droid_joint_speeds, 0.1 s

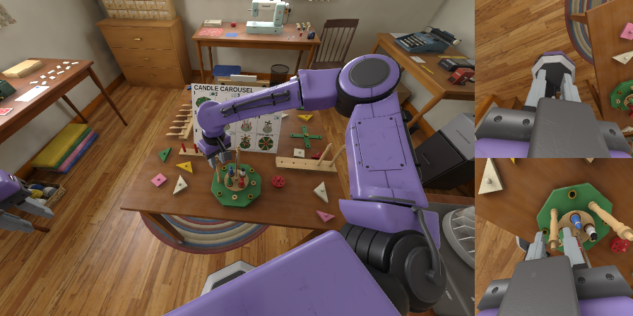R joints 120 29 55 102 -45 -78 66, 491 -105 922, 1 2 -100, 28 -96 -2, 30. L joints 131 78 69 120 61 128 -154, 403 329 1049, 0 0 -100, 50 -87 0, 27. Torso joints 716. Base. Camera 120 -29 1425, 56 -24 -79, -39 -92 0

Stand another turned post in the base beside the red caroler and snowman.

[0.30, 0.32, -0.07, 0.06, 0.25, -0.28, -0.11, 0.68, 0.00, -0.01, 0.00, 0.00, 0.01, 0.00, 0.01, 0.71, 0.000, 0.000, 0.000, 0.00]
